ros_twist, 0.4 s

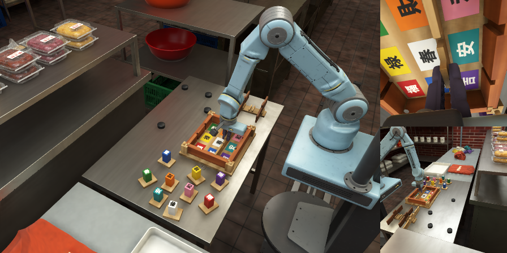R 444 142 62, 0 0 -100, -100 0 0, 7. Camera 142 1046 938, 35 -67 -66, -88 -48 3

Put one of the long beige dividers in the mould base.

twist: {linear: {x: 0.000, y: 0.000, z: 0.000}, angular: {x: 0.00, y: 0.00, z: 0.00}}
gripper: {position: 0.018}
